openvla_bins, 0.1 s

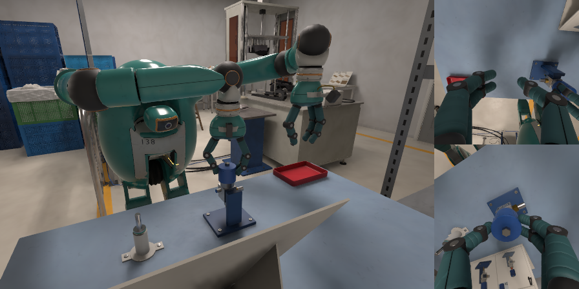R 28 64 613, 1 94 33, 100 -3 5, 40, tips 0 -30 145, 12 27 146, -12 26 147. L 224 -18 608, 1 94 33, -89 16 -43, 36, tips 0 27 146, 12 -26 147, -12 -26 147. Base. Camera 424, -1 -94 -33

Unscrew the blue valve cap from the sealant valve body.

128 129 128 129 146 134 85 128 127 128 128 129 128 128 129 128 128 128 128 128 128 128 73 128 128 128 128 128 128 128 128 128 128 128 128
